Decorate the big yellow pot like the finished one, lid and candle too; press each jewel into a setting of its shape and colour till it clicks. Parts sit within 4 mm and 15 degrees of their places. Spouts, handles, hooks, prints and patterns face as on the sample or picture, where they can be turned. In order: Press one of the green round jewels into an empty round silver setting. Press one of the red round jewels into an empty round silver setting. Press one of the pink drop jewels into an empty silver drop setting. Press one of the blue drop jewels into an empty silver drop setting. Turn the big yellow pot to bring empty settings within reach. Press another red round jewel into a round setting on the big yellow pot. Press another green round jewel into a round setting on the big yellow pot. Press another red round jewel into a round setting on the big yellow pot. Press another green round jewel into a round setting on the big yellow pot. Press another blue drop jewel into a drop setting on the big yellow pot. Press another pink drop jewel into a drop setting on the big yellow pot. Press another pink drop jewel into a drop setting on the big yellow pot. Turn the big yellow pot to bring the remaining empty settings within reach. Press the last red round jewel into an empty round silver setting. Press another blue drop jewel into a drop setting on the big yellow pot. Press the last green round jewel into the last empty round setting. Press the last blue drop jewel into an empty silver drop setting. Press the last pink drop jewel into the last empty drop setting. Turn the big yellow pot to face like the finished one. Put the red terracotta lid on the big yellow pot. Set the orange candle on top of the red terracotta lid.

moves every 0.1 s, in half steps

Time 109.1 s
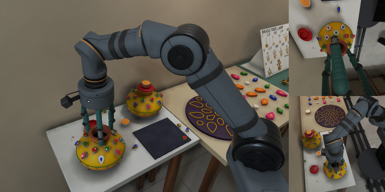C536 R474635379500600499593499464072e527547359

R497498501501556503500
R500498500500528500500
hold
hold
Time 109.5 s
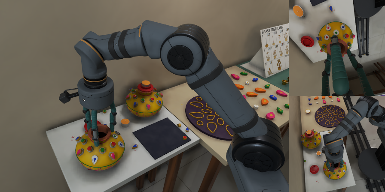C536 R474635379501600500585499447072e527547359

hold
R500498500500500500518
R500496500
hold
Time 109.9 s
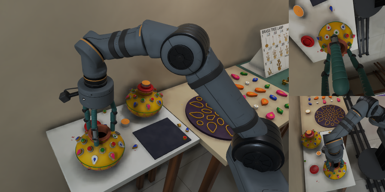C536 R474634379500600500585499447081e527547359

R500498500
R500490500
R500480500
R500472500
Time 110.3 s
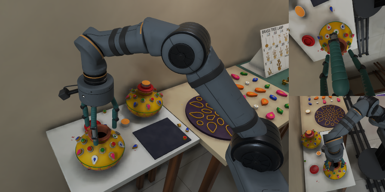C536 R474631379500600500585499447090e527546359

R500470500
R500480500
hold
hold
hold
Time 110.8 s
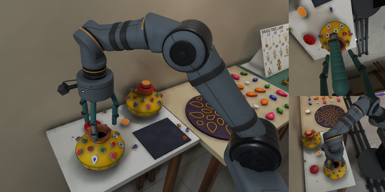C536 R474628379500600500585499447090e527545358

R516490504500500500460
R534482512500498500460
R559492520500490500460
R578508525500484500460
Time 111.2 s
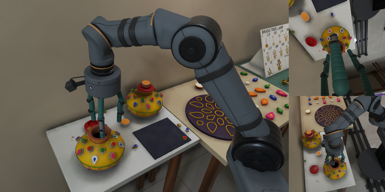C536 R480626381500600500587500450080e534542359

R592522529500480500460
R596528530500478500460
R596530530500478500467e571494507
R596532530498478499500
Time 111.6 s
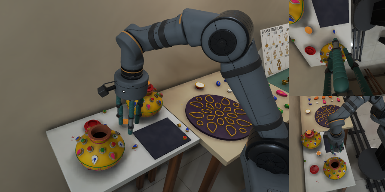C536 R498631387500600500593500463049e549539360

R596534530498478499500
R594536529500480500500
R594536529501480498500
R594536529501478498500
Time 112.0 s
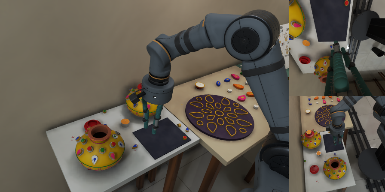C536 R521639394500600500598500480030e562538362

R593536531500478500500
R594538529500478500500
R590540528501480498500
R585542526501480498500
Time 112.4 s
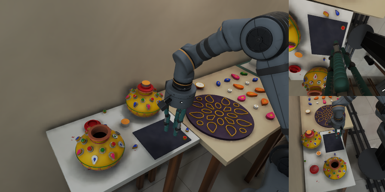C536 R541648401500600500600500496030e572539365

R573538523500482500500
R561536520500486500500
R540532512e518520514
R523528507501498498500
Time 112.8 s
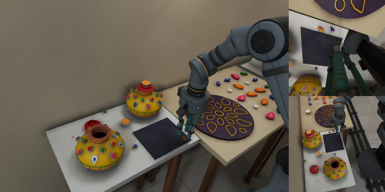C536 R554656405500600500600500507030e578542369

R509516504
hold
hold
hold
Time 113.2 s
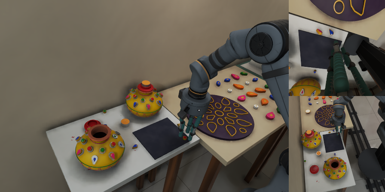C536 R555658406500600500600500507030e578543369

R498508499500498500500
R497516501
R497516501
R497512501499500502500
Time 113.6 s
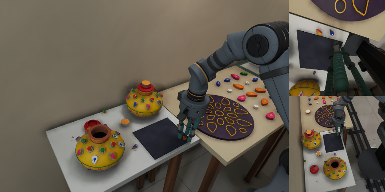C536 R555661406500600500600500508030e577545371

hold
hold
hold
R501500498500500500470
R503500499
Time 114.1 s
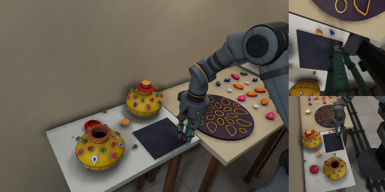C536 R555661406500600500600500508028e577545371

hold
hold
hold
hold
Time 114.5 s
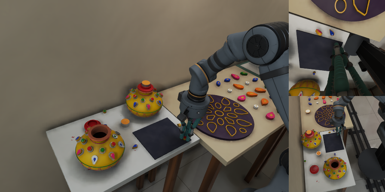C536 R555661406500600500600500508015e577545371

hold
hold
R494492500
R484476498498500499500
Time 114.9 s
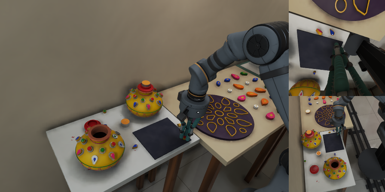C536 R554660405500600499600500508014e577545371

R463462496495500502500
R438458492490502504500
R419460491484502507500
R409462489482500508500
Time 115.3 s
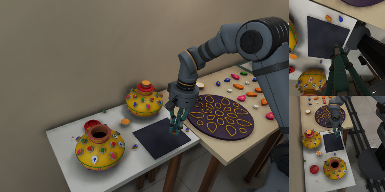C536 R540651404496600491600505507014e572543371

R406466488481500510500
R403466489483502510500
R404468487484502508500
R402470486484500508500
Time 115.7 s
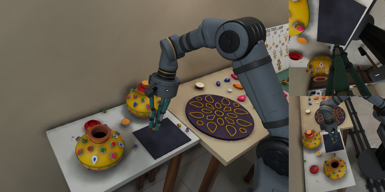C536 R522644401490597479599511505014e562545376

R402472486483500510500
R402472486481502510500
R402474486481502510500e445534523
R404476487484502508500e444534521
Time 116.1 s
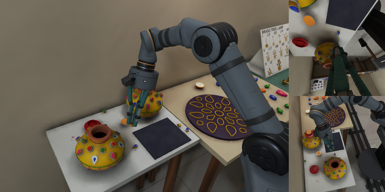C536 R498637398484592465598518502014e549551381

R413480486485500509500e448530518
R424488486488500508500e453530515
R442498488491502505500
R460506486
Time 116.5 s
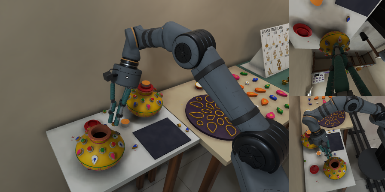C536 R483635395480588457598522500014e538557384

R478510491
R491506494499500502500
hold
hold
